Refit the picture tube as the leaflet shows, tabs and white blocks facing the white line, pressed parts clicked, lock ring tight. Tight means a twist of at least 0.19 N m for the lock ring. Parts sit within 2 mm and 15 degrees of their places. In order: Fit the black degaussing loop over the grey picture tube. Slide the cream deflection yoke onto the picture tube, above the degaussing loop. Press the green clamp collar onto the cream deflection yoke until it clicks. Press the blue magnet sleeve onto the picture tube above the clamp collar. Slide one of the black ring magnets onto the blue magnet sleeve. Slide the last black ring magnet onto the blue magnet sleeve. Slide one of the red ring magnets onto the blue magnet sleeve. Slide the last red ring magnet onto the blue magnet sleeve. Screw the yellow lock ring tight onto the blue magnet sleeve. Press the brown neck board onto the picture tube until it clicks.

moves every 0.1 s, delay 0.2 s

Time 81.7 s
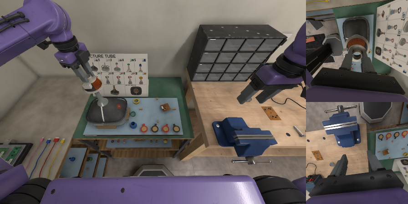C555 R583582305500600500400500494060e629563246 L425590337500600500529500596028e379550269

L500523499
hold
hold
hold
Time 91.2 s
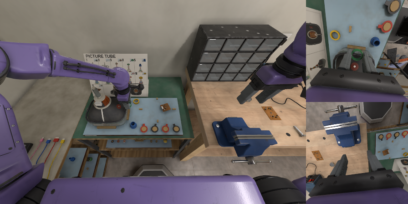C555 R583582305500600500400500494060e629564246 L459627337500600501497501400033e415527283

L480415500e482479464
L475417500e483482465
L465426500e480487467
L454438500e477493470
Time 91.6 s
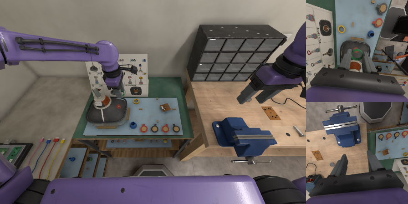C555 R583582305500600500400500494060e629564246 L453605337500600501497501400033e409520271

L443458500e472500475
L436478500e469507479
L439499500e469511485
L448516500e472514491
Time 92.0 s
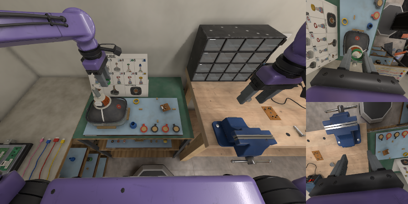C555 R583582305500600500400500494060e629564246 L439589337501600501497501400033e401519263

L465530500e479514499
L481539500e486513505
L492544500500500501500e491513509
L498545500e494512511
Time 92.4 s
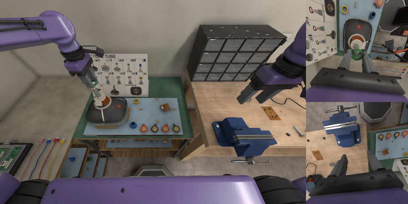C555 R583582305500600500400500494060e630564246 L426596337500600500497500400033e394523261

L499540500e495511511
L500533500
L500522500
hold
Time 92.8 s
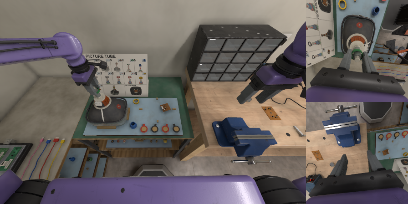C555 R583582305500600500400500494060e629564246 L425608337500600500497500400033e392527264

hold
hold
hold
hold
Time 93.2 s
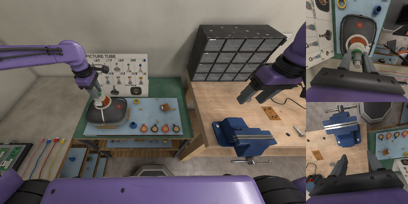C555 R583582305500600500400500494060e629564246 L425611337500600500497500400033e392527265

hold
L500501499
L500503499
L500504499
L500506499
L500506500
L500507500
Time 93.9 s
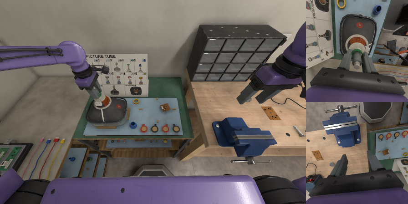C555 R583582305500600500400500494060e629564246 L425613336500600500497500400033e392528265

L500506500
L500506500
L500505500
hold
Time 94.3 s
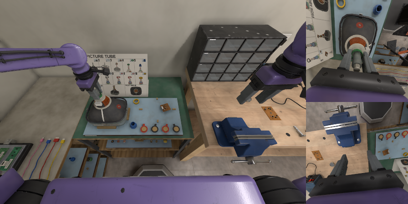C555 R583582305500600500400500494060e629564246 L425614337500600500497500400033e392528266

hold
L500504500
hold
hold
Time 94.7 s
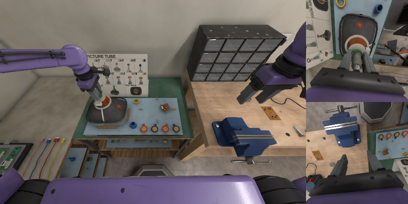C555 R583582305500600500400500494060e629564246 L425615337499600500497500400033e392528266

hold
L500502499
L500505500
L500508500
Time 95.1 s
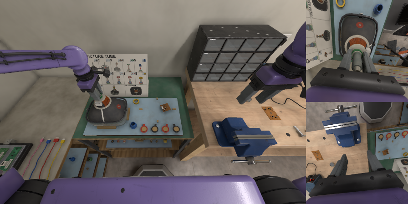C555 R583582305500600500400500494060e629564246 L425616336500600500497500400033e392528266

L500510500
L500511500
L500513500
L500513500
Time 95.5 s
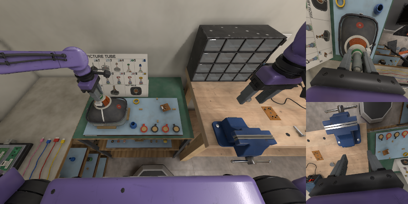C555 R583582306500600500400500494060e629564246 L425617337500600501497501400033e392529267

L500512500e497506503
L499508500
L499504500
L499501500
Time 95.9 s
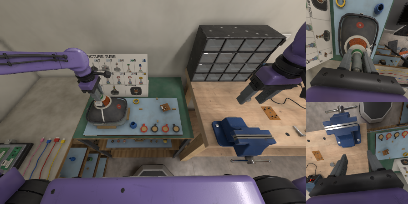C554 R582582306500600500400500494060e629564247 L425617337499600501497501400033e392529268

L500498500
L500497500
hold
hold
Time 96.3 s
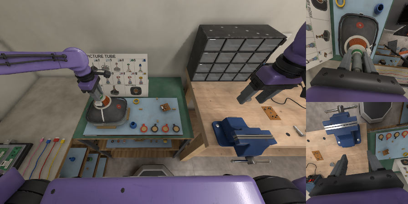C555 R583582305500600500400500494060e629563246 L425617337500600500497500400033e392529267

L500497499
hold
hold
hold
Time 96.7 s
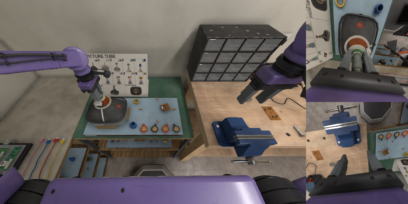C555 R583582305500600500400500494060e629563246 L425616336500600500497500400033e392529267

L500500500
L500500500500500500514
hold
hold
hold
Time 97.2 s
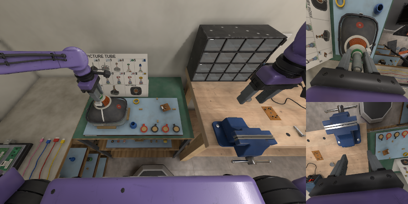C555 R583582305500600500400500494060e629563246 L425616336500600500497500400047e392529267

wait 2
L500493500
L500483500
L500464500e501491488
L503448498e503487484
L515440492500502500500e508482482
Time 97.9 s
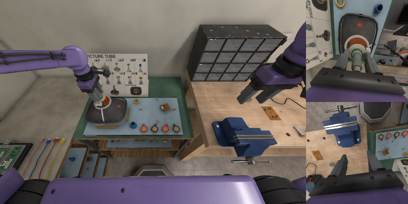C555 R583582305500600500400500494060e629563246 L425613336500600500497500400047e392527265

L530444484500504500500e514479482
L549461475500506500500e519479487
L562483469500507500500e521481493
L565512467499509500500e521487503
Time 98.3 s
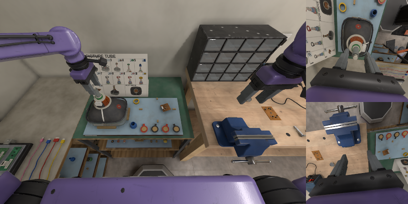C555 R583582305500600500400500494060e630563246 L430597334500600501495501400047e395522260

L560536469499509500500e521494514
L550556474499509500500e519501523
L541569478499508499500e520507531
L534577482500508499500e521511537
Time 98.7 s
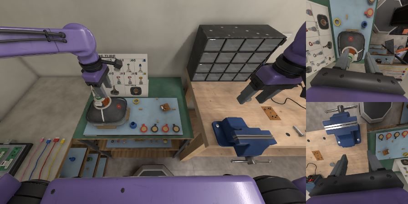C555 R583582305500600500400500494060e629563246 L450602324499600500485500401047e402519262

L530581484500508499500e524516541
L527582486500508499500e528520544
L524582487500507499500e532524545
L520577489500506499500e532525542
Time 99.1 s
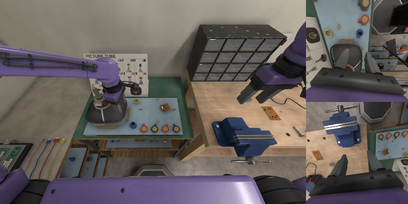C555 R583582305500600500400500494060e629563246 L460625319499600500477499403047e409522274

L515570491501505499500e530526537
L510556494e524523529
L505542496e518518521
L502526498e511512512
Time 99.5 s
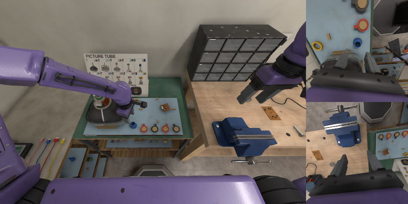C555 R583582305500600500400500494060e629563246 L465645317499600500472499404047e419530286

L501514499500501499500e506506506
hold
hold
hold
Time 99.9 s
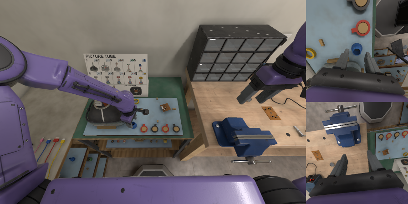C555 R583582305500600500400500494060e629563246 L466653316500600500471500404047e421533289

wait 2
L500505500
L499511500
L499516500
L499518500
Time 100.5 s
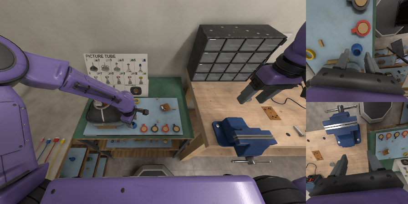C555 R583582305500600500400500494060e629563246 L466654316500600500471500404047e422533290

L500518500
L500516500
L500511500
L500506500
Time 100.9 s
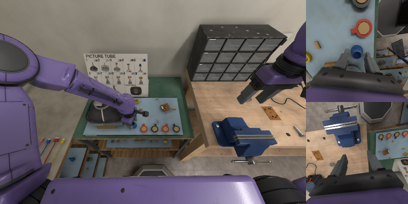C555 R583582305500600500400500494060e629563246 L466659316500600500471500404047e425536292

hold
hold
hold
L500500500500500500460
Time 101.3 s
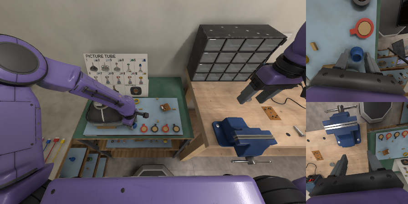C555 R583582305500600500400500494060e629563246 L466661316500600500471500404047e426537293

L500500500500500500460
L500500500500500500470
hold
hold
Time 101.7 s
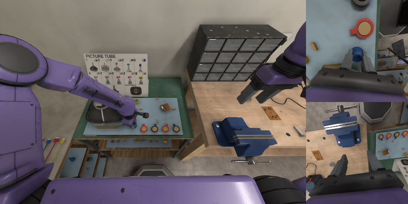C555 R583582305500600500400500494060e629563246 L466661316500600500471500404028e426537293

hold
L500491500e493496497
L499480500e487490491
L497459502e477480481
L492441503e468473471
L487426506e460469462
